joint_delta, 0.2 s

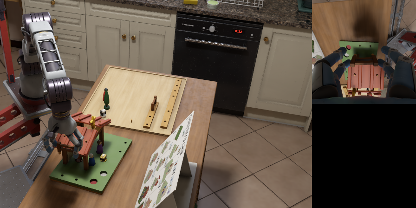R joints 102 38 65 0 77 126, 159 -653 195, 0 0 -100, -67 74 0, 83, tips 18 -50 147, 18 49 147, -18 42 147, -18 -42 147. Torso joints 383. Base. Camera -266 -1791 1253, 47 66 -58, 83 -55 5

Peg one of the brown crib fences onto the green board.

R509532548495420523501t500500500i500500500m500489499r500511499 B500500500
